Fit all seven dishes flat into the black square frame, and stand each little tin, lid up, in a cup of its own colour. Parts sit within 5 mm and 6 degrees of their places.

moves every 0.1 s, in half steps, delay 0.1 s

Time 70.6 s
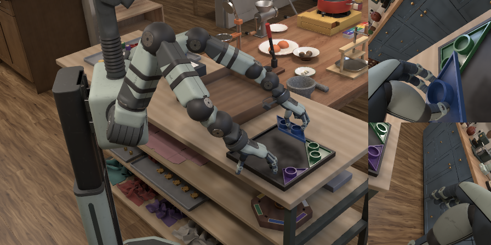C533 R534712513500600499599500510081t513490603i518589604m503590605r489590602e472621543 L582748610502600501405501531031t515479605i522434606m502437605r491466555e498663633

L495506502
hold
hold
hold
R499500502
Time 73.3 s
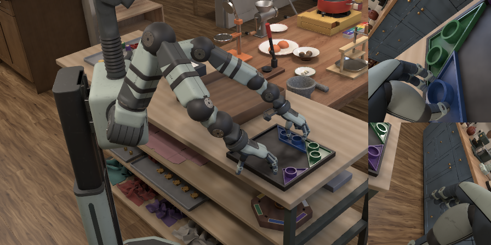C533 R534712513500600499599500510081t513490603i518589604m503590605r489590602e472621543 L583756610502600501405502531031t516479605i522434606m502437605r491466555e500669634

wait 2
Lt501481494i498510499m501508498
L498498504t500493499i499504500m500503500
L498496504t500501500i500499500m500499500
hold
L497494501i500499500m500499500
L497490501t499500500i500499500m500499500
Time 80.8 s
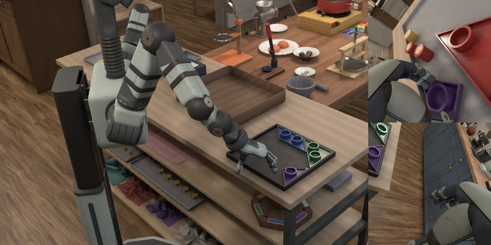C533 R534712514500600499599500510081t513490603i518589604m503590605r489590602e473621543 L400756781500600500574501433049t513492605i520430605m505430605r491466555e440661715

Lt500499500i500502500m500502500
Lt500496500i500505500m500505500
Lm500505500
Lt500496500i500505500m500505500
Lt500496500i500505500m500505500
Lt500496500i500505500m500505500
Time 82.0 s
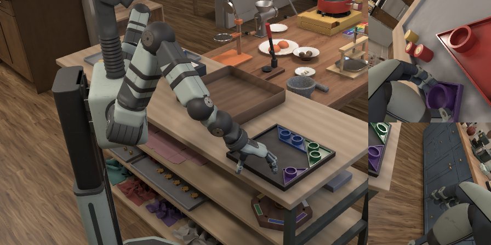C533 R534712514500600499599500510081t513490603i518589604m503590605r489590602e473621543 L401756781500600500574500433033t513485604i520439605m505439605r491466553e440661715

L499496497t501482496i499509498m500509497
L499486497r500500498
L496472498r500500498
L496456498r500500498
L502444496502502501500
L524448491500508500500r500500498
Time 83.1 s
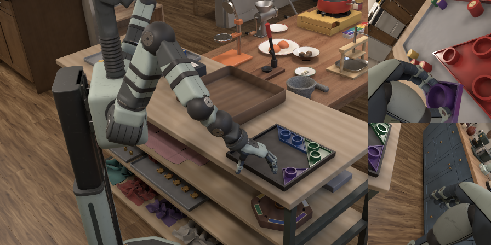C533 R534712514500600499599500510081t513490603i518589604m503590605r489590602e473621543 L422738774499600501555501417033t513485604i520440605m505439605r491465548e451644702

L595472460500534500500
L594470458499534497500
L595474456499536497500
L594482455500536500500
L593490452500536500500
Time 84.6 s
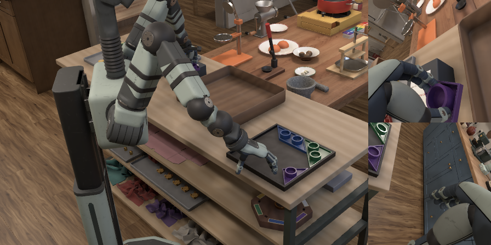C533 R534712514500600499599500510081t513490603i518589604m503590605r489590602e473621543 L496732732500600501458501409033t513485604i520440605m505439605r492465547e471630668

L572502434500536500500
L571502432500536500500
L570502431499536497500
L566502429499536497500
L564502428500536500500
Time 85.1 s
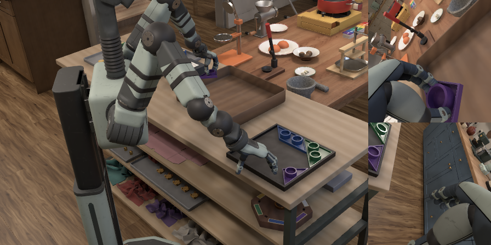C533 R534712514500600499599500510081t513490603i518589604m503590605r489590602e473621543 L514733716500600501432501426033t513485604i520440605m505439605r492465547e475630660

L563500426500536500500
L562502423500536500500
L559502419500536500500
L558502419501536498500
L556502418499536497500
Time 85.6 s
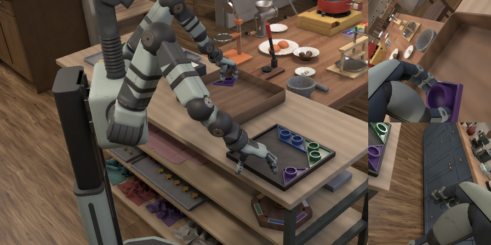C533 R534712514500600499599500510081t513490603i518589604m503590605r489590602e473621543 L532734692500600501410500456033t513485604i520440605m505439605r492465547e478632652

L554502417498536499500
L550502415500536500500
L548502414500536500500e520518467
L549502413498536499500e519518469
L548502410498536499500e516520474
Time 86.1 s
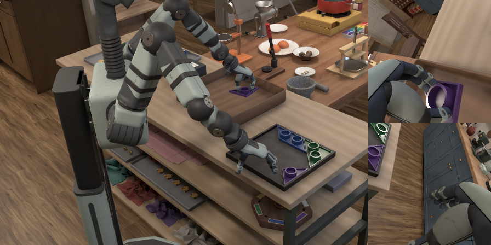C533 R534712514500600499599500510081t513490603i518589604m503590605r489590602e473621543 L547735669500600501401500489033t513485604i520440605m505439605r492465547e482636644

L545502408500536500500e515518476
L540502408501534498500
L539504406501534498500e516520490
L539506401500536500500e518522499
L539508401498536499500e522526504
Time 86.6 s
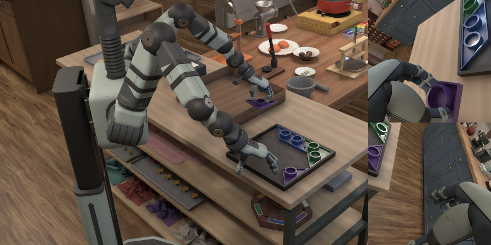C533 R534713513500600499599500510081t513490603i518589604m503590605r489590602e472621543 L558737645500600501402500520033t513485604i520440605m505439605r492465547e486640639

L536508402498536499500e524532500
L533510401500536500500e525538489
L530510397500536500500e527542488
L528510396498534499500e528546491
L526512402498532499500e529554485
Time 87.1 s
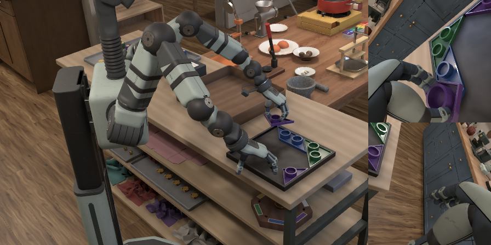C533 R534712513500600499599500510081t513490603i518589604m503590605r489590602e473621543 L568740617500600501414499552033t513485604i520440605m505439605r492465547e493650637

L522520415501528498500e527558479
L516526432501524498500
L507530461498514499500
L501532483e515536507
L499520497e510522511
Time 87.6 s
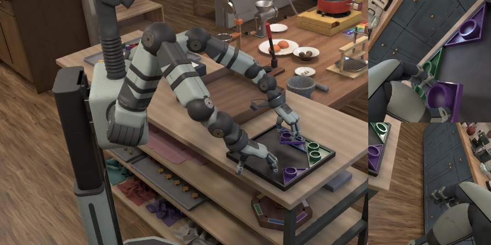C533 R534713513500600499599500510081t513490603i518589604m503590605r489590602e472621543 L573747599500600501427499568033t513485604i520440605m505439605r492465547e498662634

hold
hold
hold
hold
hold
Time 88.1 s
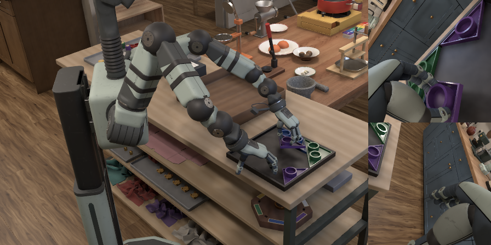C533 R534712513500600499599500510081t513490603i518589604m503590605r489590602e472621543 L573749599500600500427500568033t513485604i520440605m505439605r492465547e498663634

L497498503
L496498505
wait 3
L498500504
L499506502
L497510501503500499500
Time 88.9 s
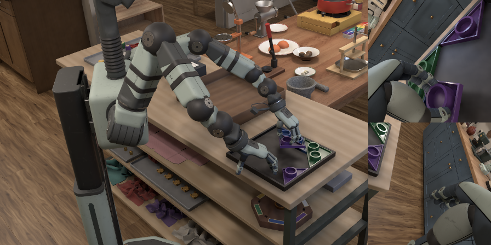C533 R534712513500600499599500510081t513490603i518589604m503590605r489590602e472621543 L573749599500600500427500568033t513485604i520440605m505439605r492465547e499663635

L497510501
L497508501
L497508501
L497508501
L497510501501500498500
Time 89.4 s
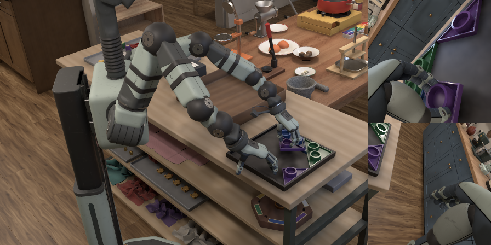C533 R534712513500600499599500510081t513490603i518589604m503590605r489590602e472621543 L573753599501600502427499568033t513485604i520440605m505439605r492465547e499665634

L498510499
L498510499
L501508503
L502506505
L499504506
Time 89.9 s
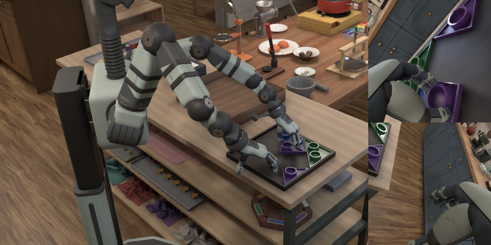C533 R534712513500600499599500510081t513490603i518589604m503590605r489590602e472621543 L573756599501600502427500568033t513485604i520440605m505439605r492465547e500668634

L498502504
hold
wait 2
Lt501488498i500505499m500506499r500499500
L497498503t500497500i500501500m500501500r500499500
L497496503t500501500i500499500m500499500r500501500
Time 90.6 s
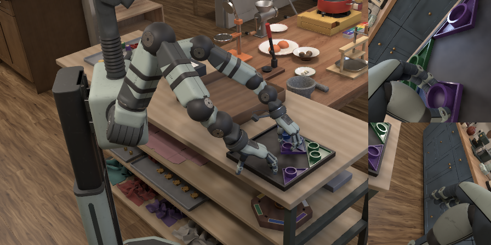C533 R534712513500600499599500510081t513490603i518589604m503590605r489590602e473621543 L573756599501600502427500568033t513485604i520439605m505439605r491464547e500668634

L497496501r500501500
L497494501t500501500i500499500m500499500
L497492501
L497480501t500503500i500496500m500496500
L497466501t500507500i500493500m500493500r500501503
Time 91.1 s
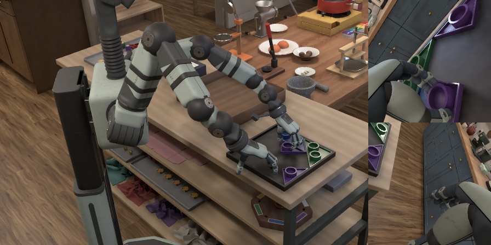C533 R534712513500600499599500510081t513490603i518589604m503590605r489590602e472621543 L573754599501600502427500568038t513487604i520437605m505436605r492465547e499667634

L497446503t500505500r500501505
L492430507t500502500r500500506
L483418527500494500500i499498500r500500505
L472422551500488500500m500499500
L461446575500482500500
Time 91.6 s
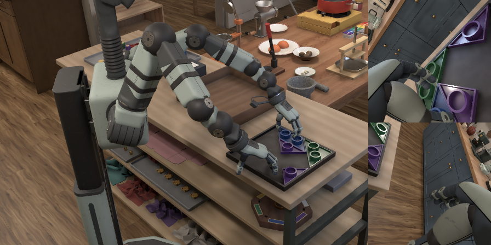C533 R534713513500600499599500510081t513490603i518589604m503590605r489590602e472621543 L571736605502600502424500565049t513492604i520430605m505430605r492466554e493651636

L454474591499478502500r500500501
L451488596499478502500
L451490601500478500500
L450492598500478500500
L450494598500476500500
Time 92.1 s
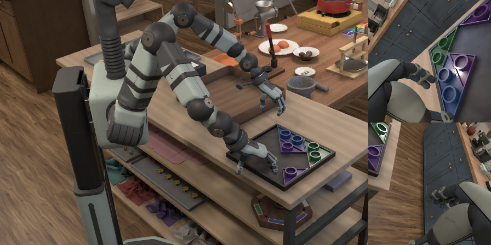C533 R534712513500600499599500510081t513490603i518589604m503590605r489590602e473621543 L558732631501600502412500547049t513492604i520430605m505430605r492466555e484637646

L450494598500476500500
L450494598501476503500
L450494598501478503500
L452496599500478500500
L452496599500476500500
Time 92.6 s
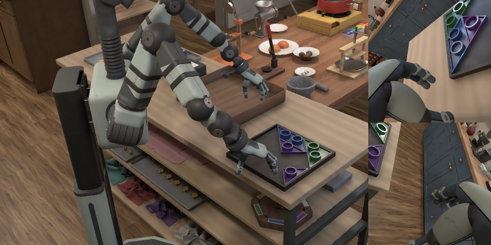C533 R534712513500600499599500510081t513490603i518589604m503590605r489590602e473621543 L546730655500600502404500528049t513492604i520430605m505430605r492466555e475630658

L451496596500476500500
L450498598500476500500
L451498596500478500500
L450498598500478500500
L452498599500476500500
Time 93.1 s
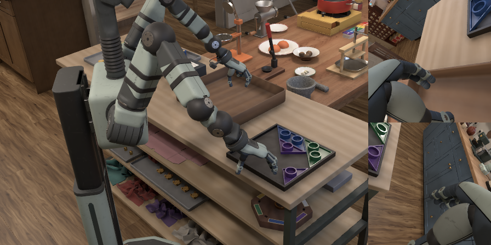C533 R534712514500600499599500510081t513490603i518589604m503590605r489590602e473621543 L533729685501600502400500504049t513492604i520430605m505430605r492466555e466628670

L450500598499476502500
L452498595500478500500
L451500596500476500500
L453500597500476500500
L453500597502476501500
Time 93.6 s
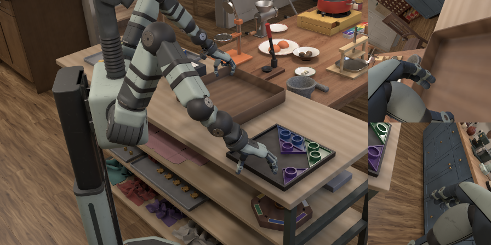C533 R534712514500600499599500510081t513490603i518589604m503590605r489590602e473621543 L520730711500600501402500482049t513492604i520430605m505430605r492466555e458629682

L450500598502476501500
L451502596500476500500
L452502595500478500500
L451502596500476500500e500522529
L452502595500476500500e503524526
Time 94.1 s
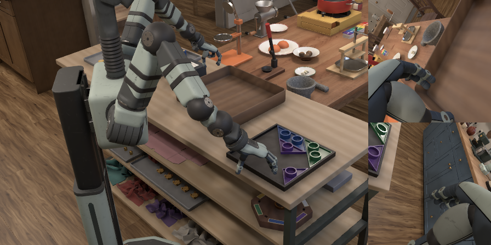C533 R534712514500600499599500510081t513490603i518589604m503590605r489590602e473621543 L508730736500600501407500463049t513492604i520430605m505430605r492466555e453633691

L452504595500478500500
L452504595501476498500
L451504596501476498500
L451504596500476500500
L451506596500476500500
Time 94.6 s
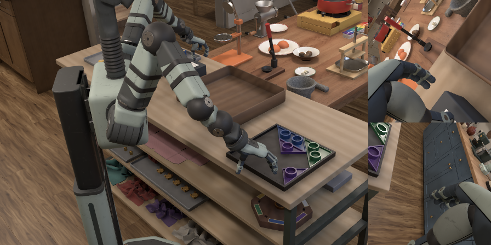C533 R534712514500600499599500510081t513490603i518589604m503590605r489590602e473621543 L495731763500600500418500443049t513492604i520430605m505430605r492466555e449642702

L452506595502476501500
L456506581502480501500
L462504568501482498500
L471504553501486498500
L481504537502490501500
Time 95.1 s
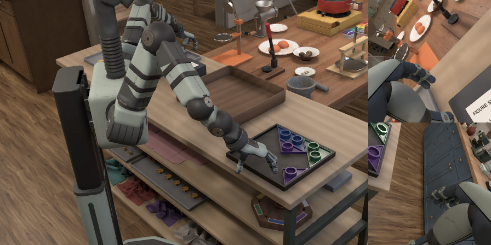C533 R534712514500600499599500510081t513490603i518589604m503590605r489590602e473621543 L484734787500600500431500428049t513492604i520430605m505430605r492466555e444654711

L489500519
hold
L498498495501500498500
L498498495
hold
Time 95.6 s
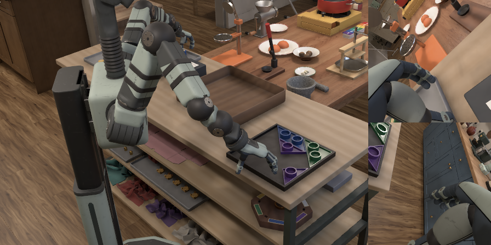C533 R534712514500600499599500510081t513490603i518589604m503590605r489590602e473621543 L482734790500600500433500426049t513492604i520430605m505430605r492466555e444656712

hold
hold
hold
L500498496
hold
L498496495
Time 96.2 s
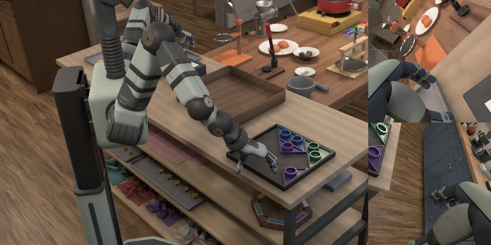C533 R534712514500600499599500510081t513490603i518589604m503590605r489590602e473621543 L483734789500600500433501426049t513492604i520430605m505430605r492466555e444656712

hold
hold
B498503500
B493511500
B485523500
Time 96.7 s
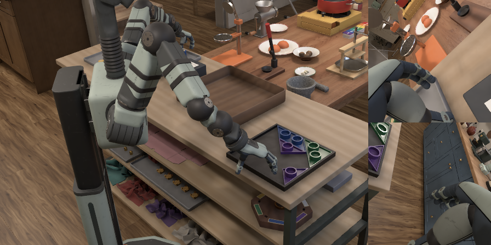C533 R533713516500600500599500510081t513490603i518589604m503590605r489590602e471621545 L481733791500600501433501426049t513492604i520430605m505430605r492466555e442656714

L493502506 B477534500
B472542501
B468549501
B467550501
B468548500
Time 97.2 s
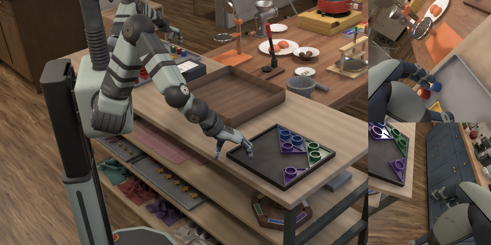C533 R513712541500600499599500510081t513490603i518589604m503590605r489590602e454621567 L461735816500600500433500426049t513492604i520430605m505430605r492466555e424656735

B472543500
B477535501
B483526501
B491514500
hold
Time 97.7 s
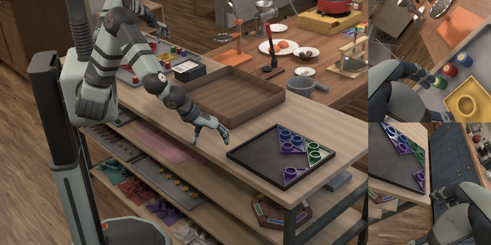C533 R502712554500600499599500510081t513490603i518589604m503590605r489590602e442621582 L450734829501600500433501426049t513492604i520430605m505430605r492466555e412655751

hold
hold
hold
hold
hold
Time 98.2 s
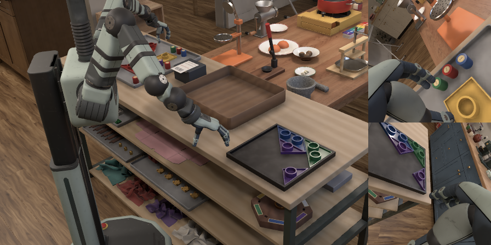C533 R503712553500600499599500510081t513490603i518589604m503590605r489590602e441621582 L451734828500600500433500426049t513492604i520430605m505430605r492466555e412656751

hold
hold
hold
hold
L496516498
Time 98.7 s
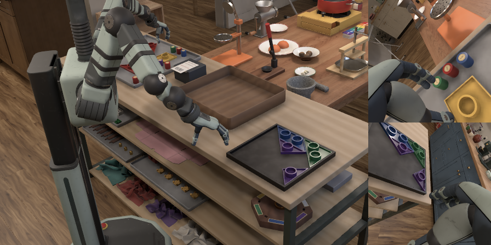C533 R503712553500600499599500510081t513490603i518589604m503590605r489590602e441621582 L451734828500600501433501426049t513492604i520430605m505430605r492466555e412656751

L496536498
L498548499
L499548497
L501540494
L501528494
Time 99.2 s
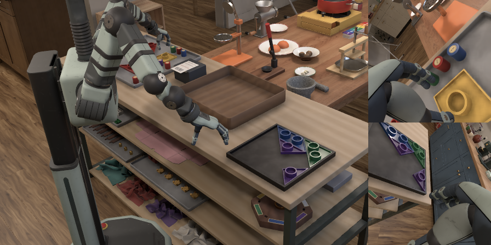C533 R503712553500600499599500511081t513490603i518589604m503590605r489590602e441621582 L451746828500600500433500426049t513492604i520430605m505430605r492466555e412662753

L498512495
hold
hold
hold
L500516500
L500534500
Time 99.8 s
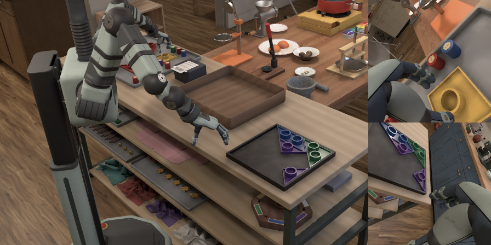C533 R503712553500600499599500510081t513490603i518589604m503590605r489590602e441621582 L451748828500600500433501426049t513492604i520430605m505430605r492466555e413665754

L496538500501500503500
L498528499
L497514496500500500500
hold
hold
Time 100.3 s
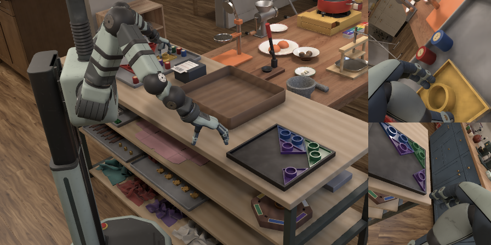C533 R503712553500600499599500511081t513490603i518589604m503590605r489590602e441621582 L451756828499600500433500426049t513492604i520430605m505430605r492466555e413669755

hold
Lt500498500i500502500m500502500
Lt500495500i500505500m500505500
Lm500505500
Lt500495500i500505500m500505500
Lt500496500i500505500m500505500
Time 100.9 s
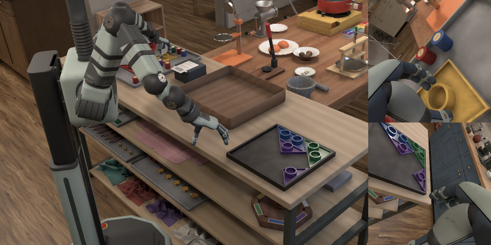C533 R503712553500600499599500510081t513490603i518589604m503590605r489590602e441621582 L451756828499600500433500426041t513487605i519435605m505434605r492466555e413669755

Lt500496500m500505500
Lt500501500i501500500m500505500
Lt500497500i500501500m500501500
Lt500489498i500504499m500504498r500500499
Lt501482496i499508498m500506497r500500497
L499496497t501486497i499506499m500506498
L499486497i499507499m500507498
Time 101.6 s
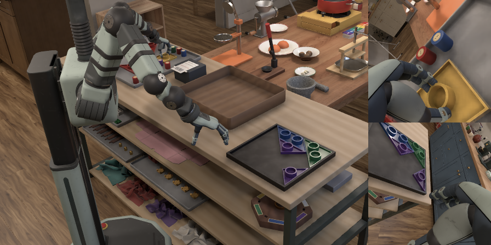C533 R503712553500600499599500510081t513490603i518589604m503590605r489590602e441621582 L451756828499600500433500426033t513484604i520438605m505438605r492466553e413669755

L499472497m500508498r500500498
L499456497t501487498r500500498
L500442496t501486497r500500498
L502432490500502500500t501484497i499508499r500500498
L508430477t501481496i499509499m499509498r500500498
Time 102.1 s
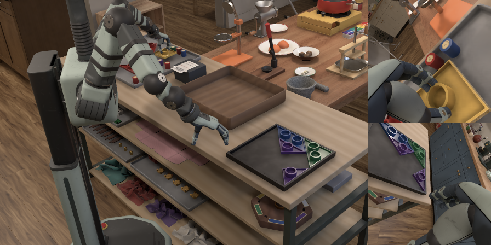C533 R503712553500600499599500510081t513490603i518589604m503590605r489590602e441621582 L451744828500600501432500426033t513484604i520438605m506439605r492466550e413661753

L524440449500506500500r500499498
L536454422500512500500i499509498r500499498
L544470406500514500500
L548480401500512500500
L548484401500512500500m500509497r500499499
